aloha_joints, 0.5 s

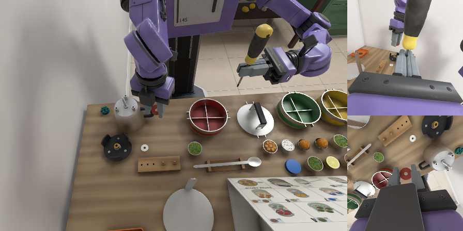R joints 155 -12 -8 91 35 -74 42, 543 -237 227, 6 -3 -100, -50 -87 -1, 29. L joints 61 47 126 103 132 55 -80, 505 18 298, -1 -100 -1, -100 1 0, 5. Torso joints 702. Base. Camera 821 -243 674, -49 10 -87, 19 98 1
[1.073, 0.825, 2.195, 1.790, 2.302, 0.952, -1.399, 0.05, 2.712, -0.214, -0.141, 1.589, 0.612, -1.286, 0.735, 0.30, 0.702, 0.000, 0.000, 0.000]

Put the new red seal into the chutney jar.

[1.071, 0.825, 2.198, 1.786, 2.304, 0.956, -1.404, 0.00, 2.710, -0.217, -0.139, 1.586, 0.612, -1.286, 0.737, 0.27, 0.702, -0.039, 0.004, -0.207]
